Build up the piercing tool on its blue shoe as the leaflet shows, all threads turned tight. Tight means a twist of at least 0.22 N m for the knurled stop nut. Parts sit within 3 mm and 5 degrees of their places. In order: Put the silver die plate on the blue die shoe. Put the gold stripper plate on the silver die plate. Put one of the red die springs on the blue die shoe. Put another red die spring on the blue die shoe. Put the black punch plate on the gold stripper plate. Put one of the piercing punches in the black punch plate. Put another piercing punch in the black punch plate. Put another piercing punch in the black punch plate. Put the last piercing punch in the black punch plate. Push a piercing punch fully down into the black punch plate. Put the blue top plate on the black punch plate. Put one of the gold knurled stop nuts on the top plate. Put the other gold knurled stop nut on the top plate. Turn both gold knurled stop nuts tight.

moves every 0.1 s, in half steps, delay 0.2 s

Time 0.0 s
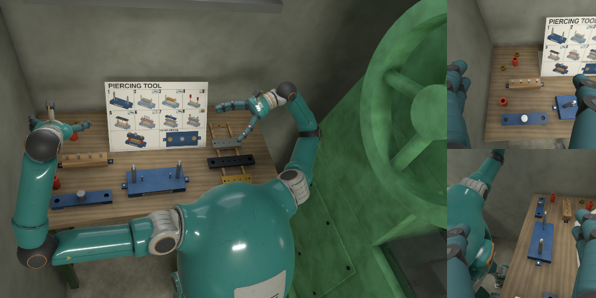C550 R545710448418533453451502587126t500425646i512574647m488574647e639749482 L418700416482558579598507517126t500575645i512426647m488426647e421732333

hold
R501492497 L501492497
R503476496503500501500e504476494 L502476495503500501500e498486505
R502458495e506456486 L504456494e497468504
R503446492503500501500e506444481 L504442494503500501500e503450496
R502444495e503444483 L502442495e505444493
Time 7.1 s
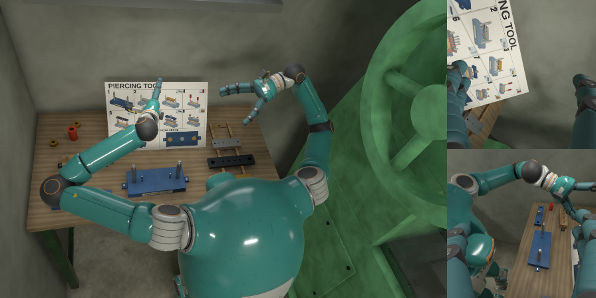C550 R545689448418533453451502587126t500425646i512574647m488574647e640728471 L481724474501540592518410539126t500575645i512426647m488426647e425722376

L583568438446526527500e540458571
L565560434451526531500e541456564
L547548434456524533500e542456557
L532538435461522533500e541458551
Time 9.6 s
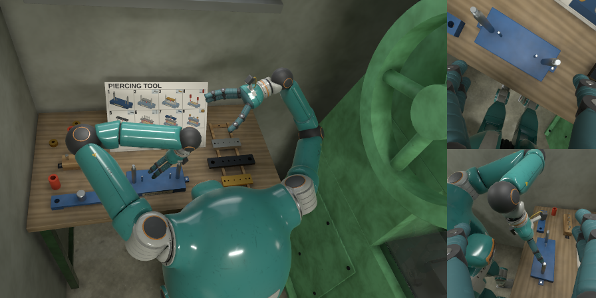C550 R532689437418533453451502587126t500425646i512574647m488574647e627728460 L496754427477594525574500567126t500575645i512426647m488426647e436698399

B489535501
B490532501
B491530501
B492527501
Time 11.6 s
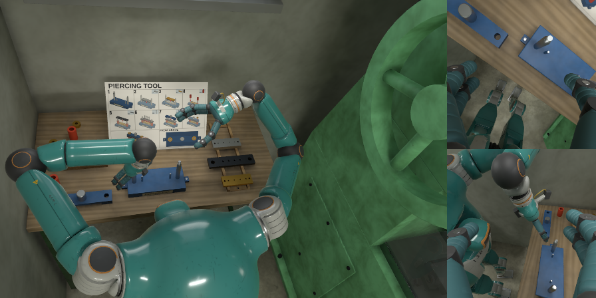C550 R512699425421541455452503588107t500437646i512561647m488561647e606731438 L466754414479594526566494575107t500563646i512439647m488439647e408700375

R542576566510504479500t500506500i500494500m500494500 L460494572511470486500t500494500i500511500m500511500
R542576566510504479500t500507500i500495500m500495500 L461494573508470485500t500493500i500511500m500511500
R544574565509506478500t500508500i500496500m500496500 L461492573508470485500t500492500i500510500m500510500
R544576565509506478500t500499500i500497500m500497500 L459492574509470487500t500491500i500505500m500505500
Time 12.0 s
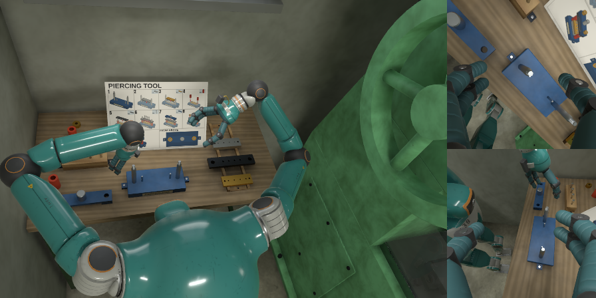C550 R521716439427555460456505589087t500445646i512549647m488549647e613733434 L458752429483594528547483586087t500556646i512451647m488451647e405702373

R542576566510506479500t500507501i500490500m500490500 L461494573508470485500t500491500i500503500m500503500
R542576566510506479500t500503500i500499500m500499500 L461494573508470485500t500496500i500500499m500500499
R542574566510506479500t500505500 L460494572508472485500t500498499i500506499m500506499
R542576566510506479500 L463496568508472485500t500498500i500501500m500501500
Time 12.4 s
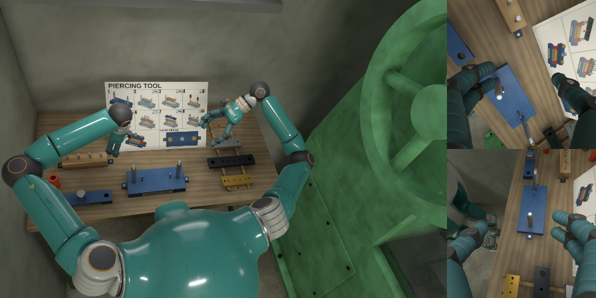C550 R531733453435568467460506592079t500449646i512544647m488544647e616734432 L449751445487595530524474593069t500546646i512460647m488460647e406705374

R542576566510506479500 L464500563506472486500t500497499i500503500m500503500
R544574565510506479500 L472504552506474486500t500487498i500507499m500507499
R541574564510506479500 L478508540505478488500t500498500i500499500m500499500e510504511
R541574564510506479500 L486516525504484491500
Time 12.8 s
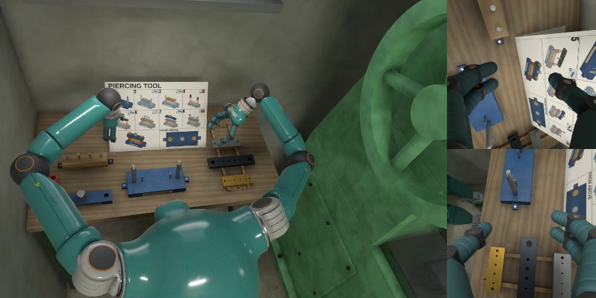C550 R541750468445580474465506594074t500454646i512544647m488544647e617735431 L441750460492594532500468595063t500543646i512462646m488462646e409707378

R541574564511506481500 L493520513504488494500t500504501i500495501m500495501
R541574564512506480500 L497514504
R539574563511506481500 L498506501
R535570556511506481500 L500502500
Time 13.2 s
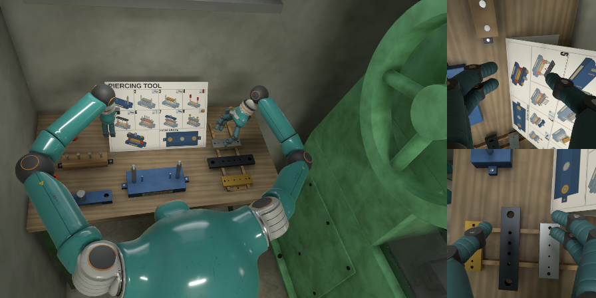C550 R550766482456588482470504595074t500454646i512545647m488545647e614736432 L438753466494594534485466593060t500540646i512462646m488462646e410709379

R530564546510506484500
R518552527507506487500
R506540513504504491500
R502522504
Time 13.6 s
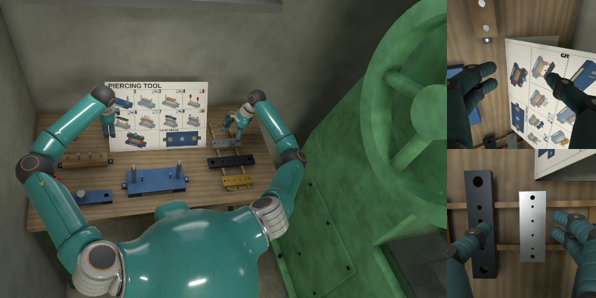C550 R558782495468594490474501597074t500454646i512545647m488545647e610738434 L437754466494594534485466593061t500540646i512461647m488461647e410710379

R500508500502500499500
hold
hold
R500510504t500503500i500496500m500496500
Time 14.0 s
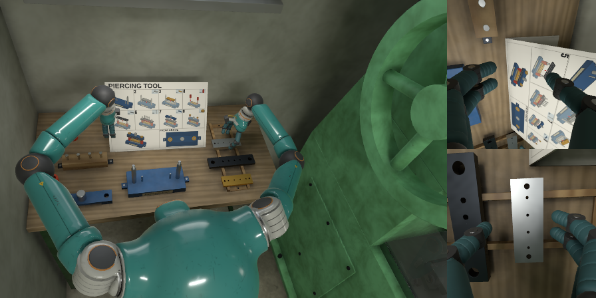C550 R559787496472596493476500597074t500454646i512545647m488545647e609740434 L438754466494594534485466593061t500540646i512461647m488461647e410709379

R500520509i500495500m500495500
R501530511500502500500t500503500i500495500m500495500
R501532511502502499500t500504500i500495500m500495500
R499532507t500504500i500495500m500495500
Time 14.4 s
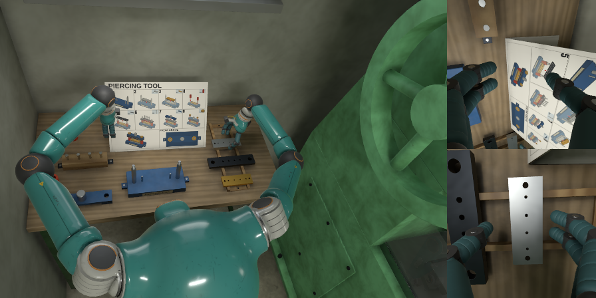C550 R560789497472596493476500597070t500456646i512542647m488542647e609741434 L438754466494594534485466593061t500540646i512461647m488461647e410710379

R499522503t500504500i500495500m500495500
R500512500t500505500i500495500m500495500
Rt500505500i500495500m500495500
Rt500505500i500495500m500495500
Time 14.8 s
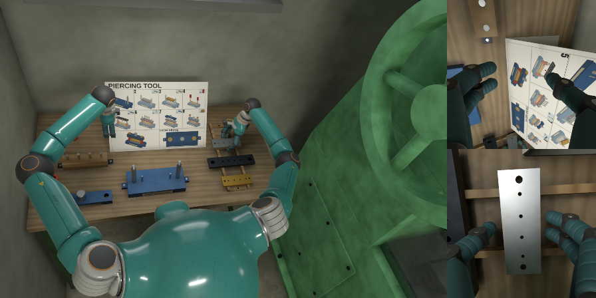C550 R560796499472596493477500597060t500460646i512537647m488537647e607743434 L438754466494594534485466593061t500540646i512461647m488461647e410710379

Rt500505500i500495500m500495500
Rt500505500i500495500m500495500
Rt500505500i500495500m500495500
Rt500506500i500501500m500501500
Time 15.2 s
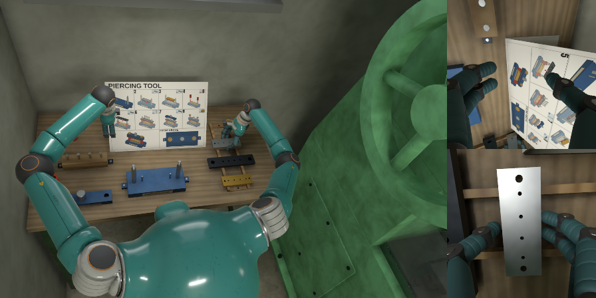C550 R560796499472596494477500597049t500465646i512532647m488532647e607744434 L438754466494594534485466593061t500540646i512461647m488461647e410709379

Rt500505499i500496499m500496499
Rt500514496i500489497m500489497
Rt500522492i500481495m500481495
Rt500523492i500480495m500480495
Rt500524492i500479495m500479495
hold
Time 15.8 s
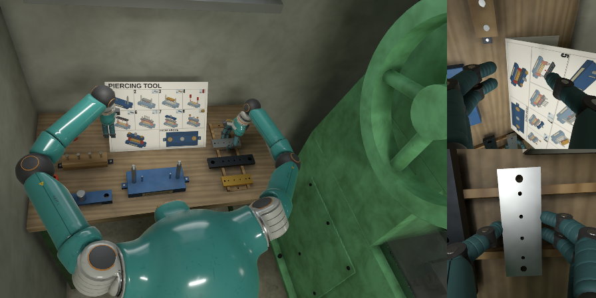C550 R559796499472596494477500597042t500470645i512529646m488529646e607744434 L438754466494594534485466593061t500540646i512461647m488461647e410710379

hold
R500482500
R499462498
R487434491
R471412479
R450420458e508474503
R431442443e503486501
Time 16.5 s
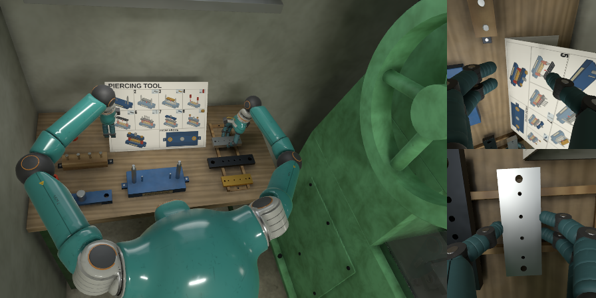C550 R559790498472596493477500597042t500470645i512529647m488529647e608741435 L438754467494594534485466593061t500540646i512461647m488461647e410709379

R422456434e495496503
R417460434e486500507
R417462434e479500511
R419464433e471500513
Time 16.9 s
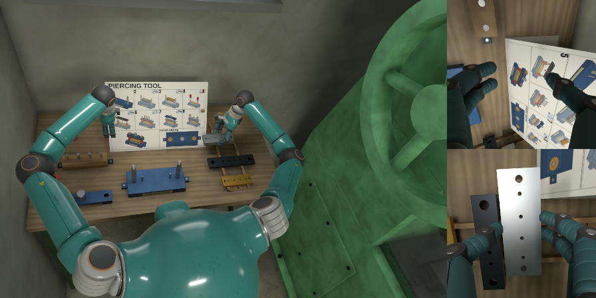C550 R545776487472596494477500597042t500470645i512529647m488529647e608738435 L438754466494594534485466593061t500540646i512461647m488461647e410709379

R419462433e462498514
R417462432e455498518
R417464432e449498519
R418462431e443494520
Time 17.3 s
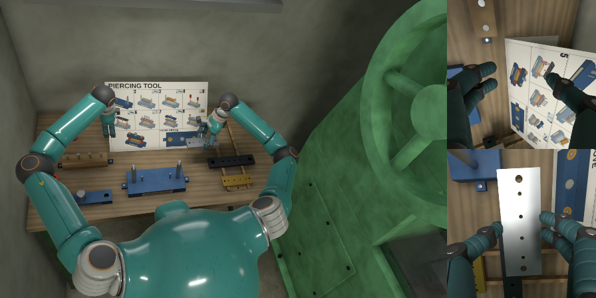C550 R527769472472596494477499597042t500470645i512529647m488529647e602738438 L438754466494594534485465593061t500540646i512461647m488461647e410709379

R417458434500498500500e437486518
R418462431e440468519
R419462433e437464518
R420468435e430476513
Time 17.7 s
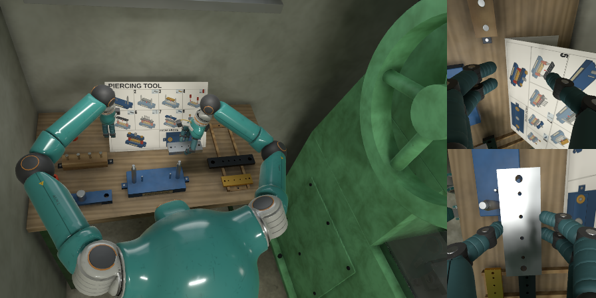C550 R509762458473596494476500597042t500470645i512529647m488529647e590737442 L438754466494594534485466593061t500540646i512461647m488461647e410709379

R425494439e431498506
R435520447e444514499
R463550467e472530494
R489566488e500538491
